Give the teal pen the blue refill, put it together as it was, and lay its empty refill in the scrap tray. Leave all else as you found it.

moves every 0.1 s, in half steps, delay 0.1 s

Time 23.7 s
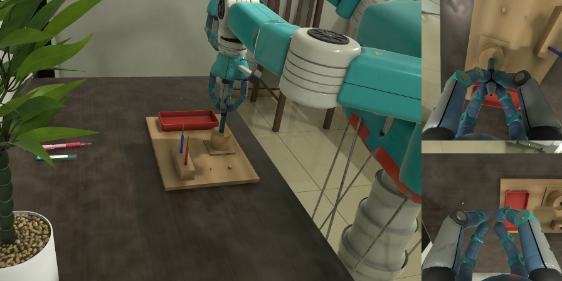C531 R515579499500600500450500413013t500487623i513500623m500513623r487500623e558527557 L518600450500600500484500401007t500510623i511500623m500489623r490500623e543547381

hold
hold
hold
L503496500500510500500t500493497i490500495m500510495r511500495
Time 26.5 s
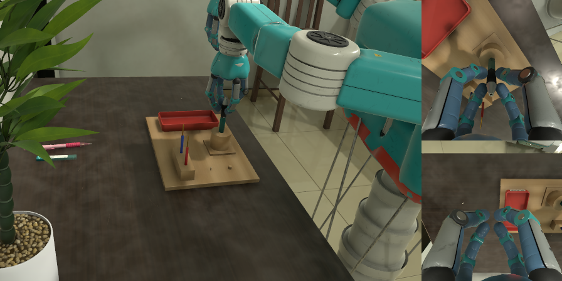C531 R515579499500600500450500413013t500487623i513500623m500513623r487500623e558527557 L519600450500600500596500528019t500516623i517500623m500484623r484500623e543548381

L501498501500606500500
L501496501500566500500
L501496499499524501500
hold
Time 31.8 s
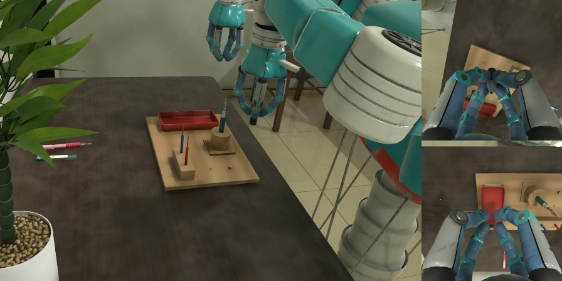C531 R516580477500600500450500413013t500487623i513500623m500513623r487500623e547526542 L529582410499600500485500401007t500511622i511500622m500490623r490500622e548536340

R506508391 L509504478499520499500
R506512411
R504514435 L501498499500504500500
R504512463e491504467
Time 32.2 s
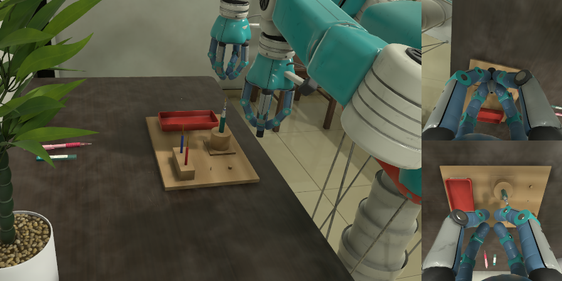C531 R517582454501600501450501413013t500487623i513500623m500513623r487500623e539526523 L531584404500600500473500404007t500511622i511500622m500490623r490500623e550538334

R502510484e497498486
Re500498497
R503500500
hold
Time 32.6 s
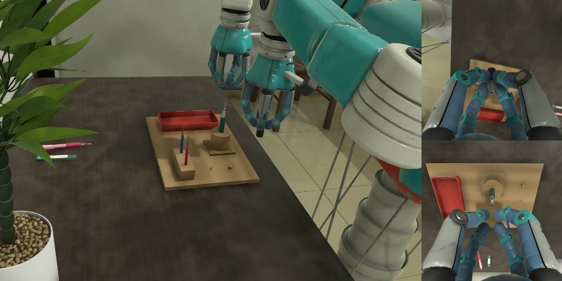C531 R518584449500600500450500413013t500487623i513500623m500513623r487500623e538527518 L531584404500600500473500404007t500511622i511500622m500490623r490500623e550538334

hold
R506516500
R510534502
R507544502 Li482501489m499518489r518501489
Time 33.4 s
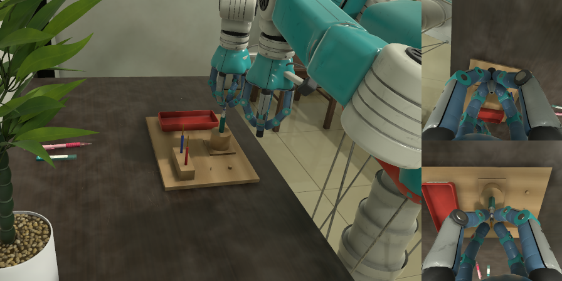C531 R519595449500600500450500413013t500487623i513500623m500513623r487500623e537532519 L531584404500600500473500404007t500511622i511500622m500490623r490500623e550538334

Li482501489m499518489r518501489
R501498499 Li482501489m499518489r518501489
Li482501489m499518489r518501489
Rt500504500i496500500m500496500r504500500 Li482501489m498518489r518501489
R501496501t500505500 Li482501489m498518489r518501489
Rt500505500i495500500m500495500r505500500 Li482501489m498518489r518501489
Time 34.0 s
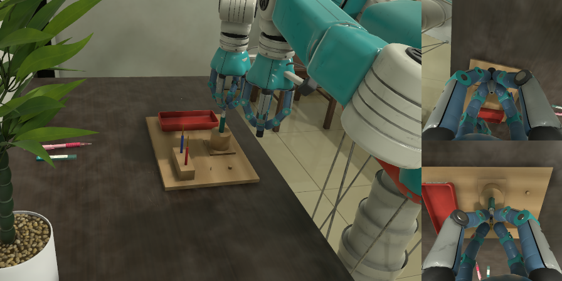C531 R519596449500600500450500413010t500488623i512500623m500512623r488500623e537533518 L531584404500600500473500404007t500511622i511500622m500490623r490500623e550538334

Rt500505500i495500500m500495500r505500500 Li482501489m498518489r518501489
Rt500505500i495500500m500495500r505500500 Li482501489m498518489r518501489
Ri494500500m500496500r505500500 Li482501489m498518489r518501489
Rt500502499i498500499m500497499r503500499 Li482501489m498518489r518501489
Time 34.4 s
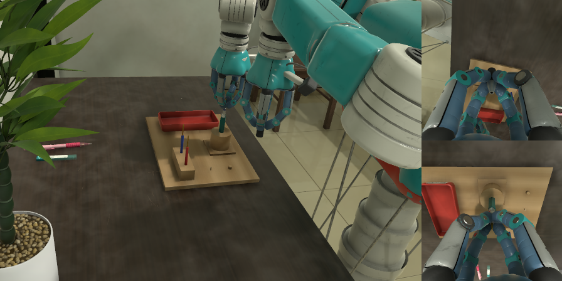C531 R519596449500600500450500413002t500493624i508500624m500509624r492500624e537533519 L531584404500600500473500404007t500511622i511500622m500490623r490500623e550538334

Rt500505496i493500495m500491495r508500495 Li482501489m498518489r518501488
Rm500491494 Li482501489m498518489r519501488
R501490499 Li482501489m498518489r518501489
R503482500 Li482501489m498518489r518501489
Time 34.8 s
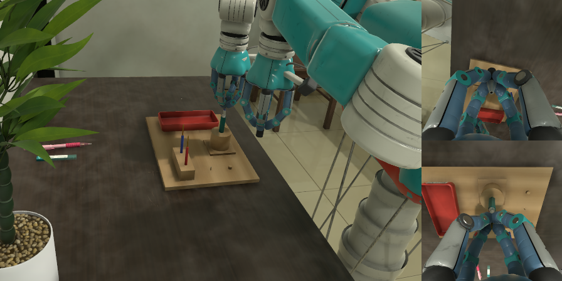C531 R519596449500600500450500413001t500493623i507500623m500507623r493500623e537533519 L531584404500600500473500404007t500511622i511500622m500490623r490500623e550538334

R503472500 Li482501489m498518489r518501489
R501466501 Li482501489m498518489r518501489
R500462500 Li482501489m498518489r518501489
R499462496 Li482501489m498518489r518501489
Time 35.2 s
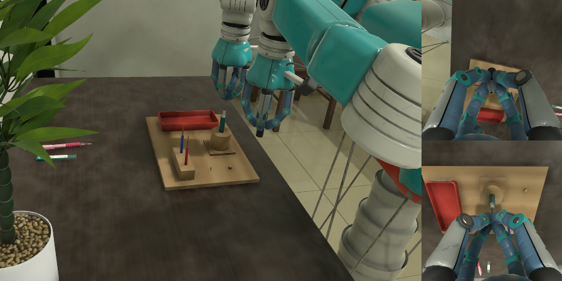C531 R519590449500600500450500413001t500493623i507500623m500507623r493500623e537530519 L531584404500600500473500404007t500511622i511500622m500490623r490500623e550538334

R479468481 Li482501489m498518489r518501489
R457476464 Li482501489m498518489r518501489
R442492451e491504433 Li482501489m498518489r518501489
R433506445 Li482501489m498518489r518501489
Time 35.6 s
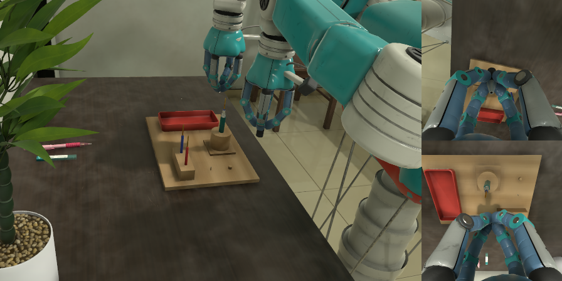C531 R512585444501600500450500413001t500493623i507500623m500507623r493500623e537529514 L531584404500600500473500404007t500511622i511500622m500490623r490500623e550538334

R435518446 Li482501489m498518489r518501489
R442530451 Li482501489m498518490r518501489
R457534464 Li482501489m498518490r518501489
R474532478 Li482501489m498518489r518501489
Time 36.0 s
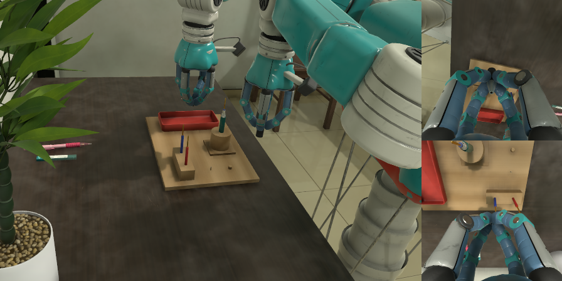C531 R499590433501600500450501413001t500493623i507500623m500507623r493500623e536534496 L531584404500600500473500404008t500510622i511500622m500490623r490500623e550538334

R489522491 L503496500i482501489m498518489r518501489
R497512497i494500497m500493496 Li482501489m498518489r518501489
Li482501489m498518489r518501489
Li482501489m498518489r518501489
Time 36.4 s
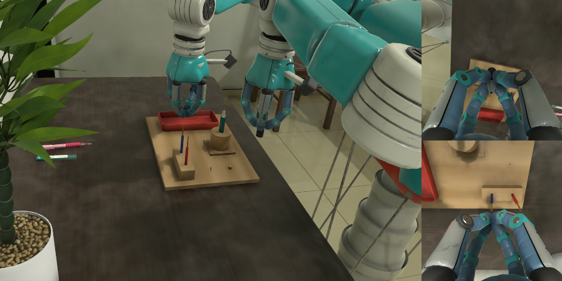C531 R496594431500600500450500413001t500493623i507500623m500507623r493500623e536538491 L531584404500600500473500404007t500511622i511500622m500490623r490500623e550538334

Li482501489m498518489r518501489
Li482501489m498518489r518501489
R501498501 Li482501489m498518489r518501489
R501502501 Li482501489m498518489r518501489
R501504501 Li482501489m498518489r518501489
R503506500 Li482501489m498518489r518501489
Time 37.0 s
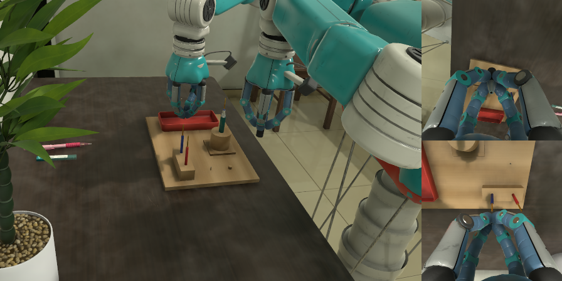C531 R496595431500600500450500413001t500493623i507500623m500508623r493500623e535538491 L531584404500600500473500404007t500511622i511500622m500490623r490500623e550538334

R503508500 Li482501489m498518489r518501489
R503510500 Li482501489m498518489r518502489
R503510500 Li482501489m498518489r518502489
R503508500 Li482502489m498518489r518502489
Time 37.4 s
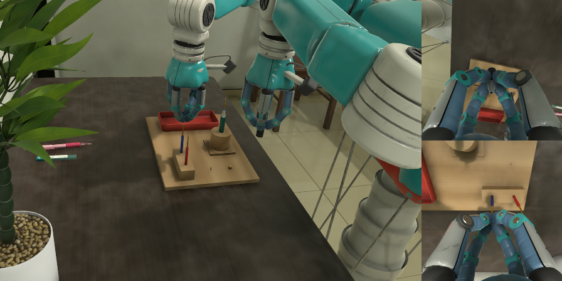C531 R496597431500600500450500413001t500493623i507500623m500508623r493500623e535540492 L531584404500600500473500404007t500511622i511500622m500490623r490500623e550538334

R503508500 Li482502489m498518489r518502489
R501508501 Li482502489m498518489r518502489
R500510500 Li482502489m498518489r518502489
R501510499 Li482502489m498518489r518502489
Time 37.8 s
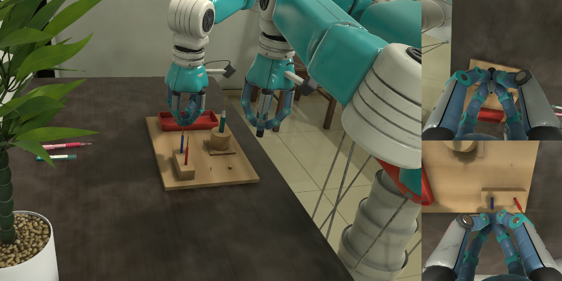C531 R496600431500600500450500413001t500493623i507500623m500508623r493500623e535541492 L531584404500600500473500404007t500511622i511500622m500490623r490500623e550538334

R503508500 Li482502489m498518489r518502489
R501508501 Li482502489m498518489r518502489
R501508501 Lt499488493i482502489m498518489r518502489
R503508500 Lt499488493i482502489m498518489r518502489
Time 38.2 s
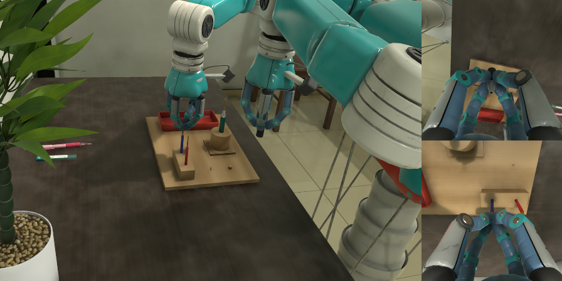C531 R496603431500600500450500413001t500493623i507500623m500508623r493500623e535543492 L531584404500600500473500404007t500511622i511500622m500490623r490500623e550538334

R503508500 Lt499488493i482502489m498518489r518502489
R503508500 Lt499488493i482502489m498518489r518502489
R501504499e503496500 Lt499488493i482502489m498518489r518502489
Lt499488493i482502489m498518489r518502489
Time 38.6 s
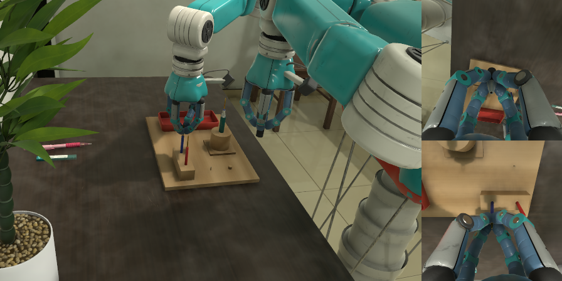C531 R496605431500600500450500413001t500493623i507500623m500508623r493500623e535544492 L531584404500600500473500404007t500510622i511500622m500490623r490500623e550538334

Lt499488493i482502489m498518489r518502489
R501498501 Lt499488493i482502489m498518489r518502489
Lt499488493i482502489m498518489r518502489
Lt499488493i482502489m498518489r518502489
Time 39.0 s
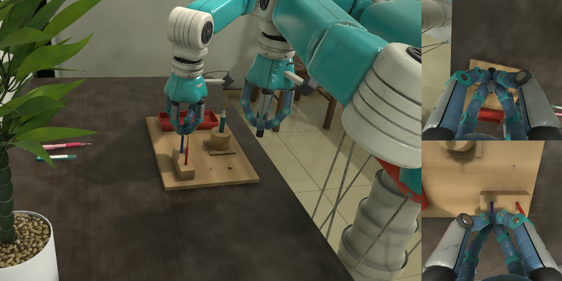C531 R496605431500600500450500413001t500493623i507500623m500508623r493500623e535543492 L531584404500600500473500404007t500510622i511500622m500490623r490500623e550538334

Rt500502499i497500499m500496499r504500498 Lt499488493i482502489m498518489r518502489
R501494501t500499500i499500500m500499500r501500500 Lt499488493i482502489m498518489r518502489
R501490501t500498500i501500500m500501500r498500500 Lt499488493i482502489m498518489r518502489
R501482499t500497500i503500500m500503500r497500500 Lt499488493i482502489m498518489r518502489
